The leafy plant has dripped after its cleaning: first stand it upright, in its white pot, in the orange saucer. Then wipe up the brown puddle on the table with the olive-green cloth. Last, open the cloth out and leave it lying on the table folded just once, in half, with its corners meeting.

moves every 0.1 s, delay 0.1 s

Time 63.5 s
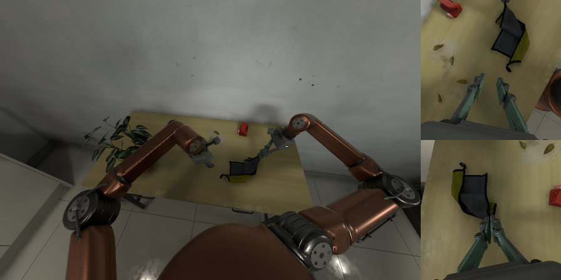C553 R571669352460591493482499598002e648621287 L500657337528594521513518402034e414614271

hold
hold
hold
L508503502499502499500
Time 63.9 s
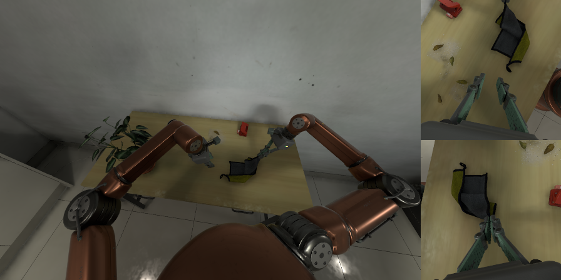C553 R571669352460591493482499598002e648621287 L500658337528594520513517402034e414614271

L518508505497504498497
L530515509495507497500
R500500500 L536518511494509496500
L539520511494510496500
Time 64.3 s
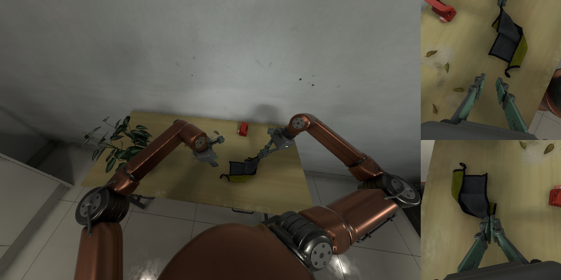C553 R571669352460591493481499598002e648621287 L507661339532594514507513401031e419616274

L540520512494510496500
L541520512494510496500
L539520512494509496500
L532522509495507496500
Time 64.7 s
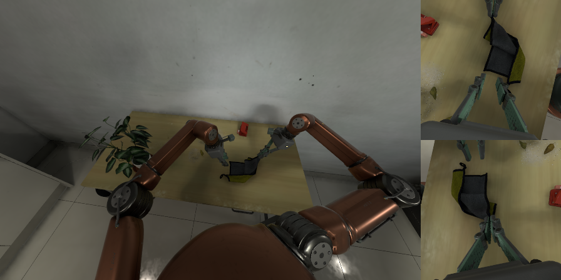C553 R571669352460591493481499598002e648621287 L521668344537593501495504400031e436620279

L523524506497505497500
L512524504
L504521502
L500512500
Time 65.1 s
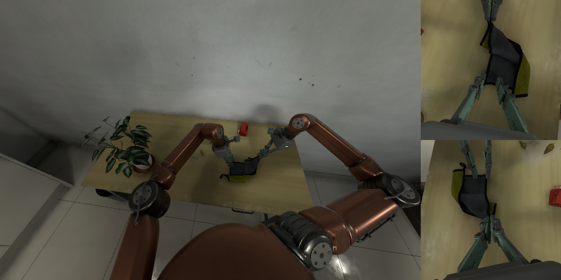C553 R571669352460591493481499598002e648621287 L529677346540591495489499401031e450624281

L499505500
L499505500500500500490
L499505500500500500490
L499504500501500500490
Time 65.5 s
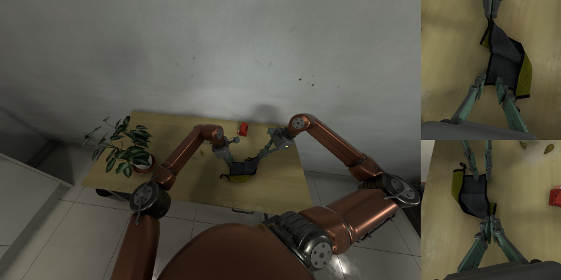C553 R571669352460591493482499598002e648621288 L529678346541591495488499401027e450625281

L500504501501500501490
L500504501501500501490
L500504501501500501493
L499503501501500500495
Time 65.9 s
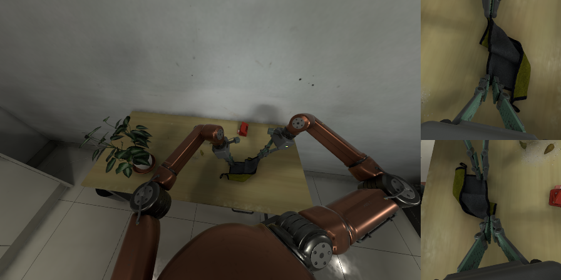C553 R571669352460591493481499598002e648621288 L529679346540591495488499401010e450625281

hold
hold
hold
hold
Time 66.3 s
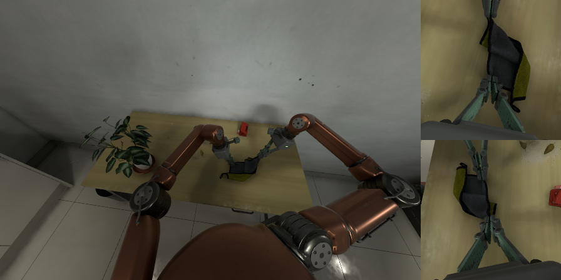C553 R571669352460591493481499598002e648621288 L529679346540591495488500401004e450625281

hold
hold
hold
hold
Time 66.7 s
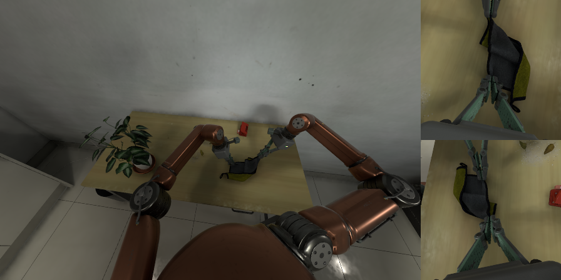C553 R571669352460591493481499598002e648621288 L529679346541591495488500401004e450625281

hold
hold
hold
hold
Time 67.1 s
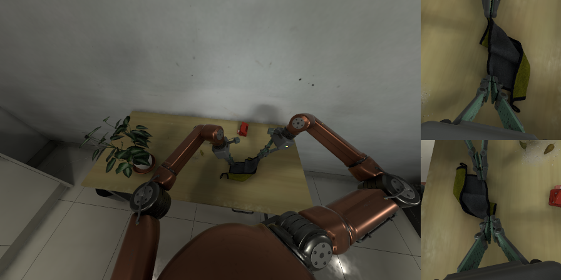C553 R571669352460591493481499598002e648621288 L529679346541591495488500401004e450625281

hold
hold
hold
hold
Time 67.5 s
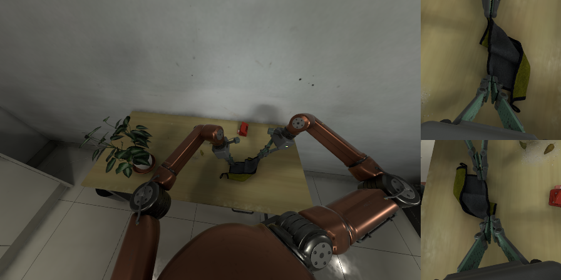C553 R571669352460591493481499598002e648621288 L529679346541591495488500401004e450625281

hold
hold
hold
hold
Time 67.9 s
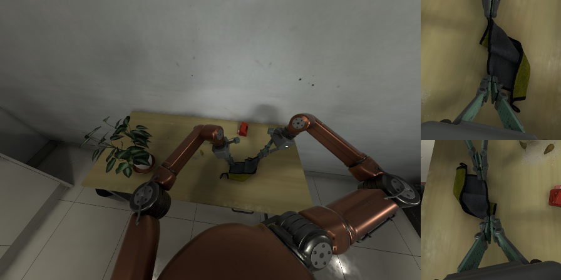C553 R571669352460591493481499598002e648621288 L529679346541591495488500401004e450625281

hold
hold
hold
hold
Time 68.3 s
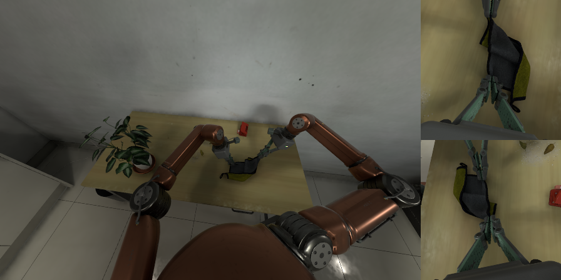C553 R571669352460591493481499598002e648621288 L529679346541591495488500401004e450625281

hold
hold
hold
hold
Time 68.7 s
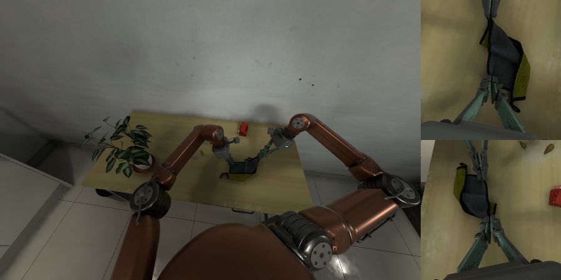C553 R571669352460591493481499598002e648621288 L529679346541591495488500401004e450625281

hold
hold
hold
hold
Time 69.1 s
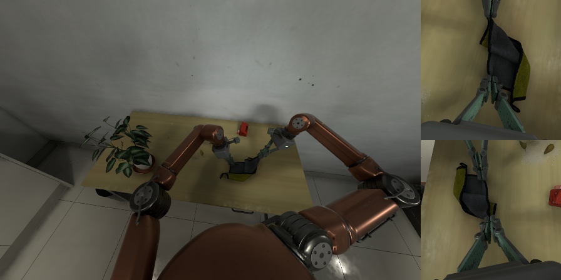C553 R571669352460591493481499598002e648621288 L529679346541591495488500401004e450625281

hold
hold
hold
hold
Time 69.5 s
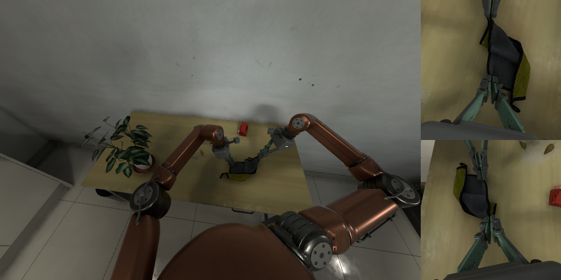C553 R571669352460591493481499598002e648621288 L529679346541591495488500401004e450625281

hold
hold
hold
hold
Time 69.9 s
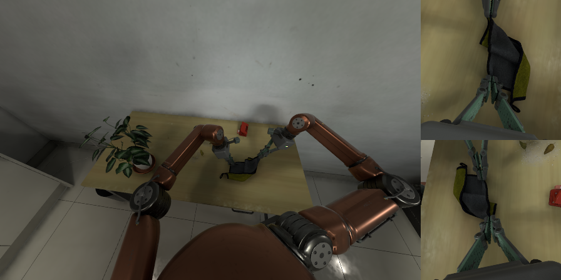C553 R571669352460591493481499598002e648621288 L529679346541591495488500401004e450625281

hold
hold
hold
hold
